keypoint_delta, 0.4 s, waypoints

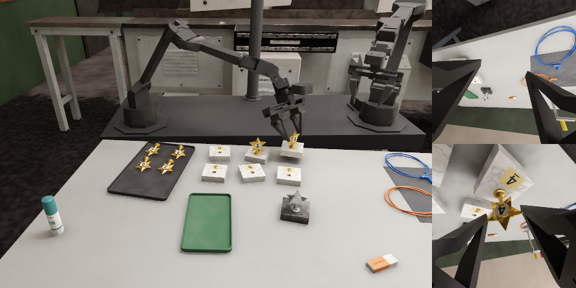R 233 441 840, 32 82 -47, 82 1 58, 48. L 459 363 907, -22 93 -30, 82 1 -58, 66. Camera 526, 0 49 87, 100 0 0

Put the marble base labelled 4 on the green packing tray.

R487468467510501507492501498 L500500500
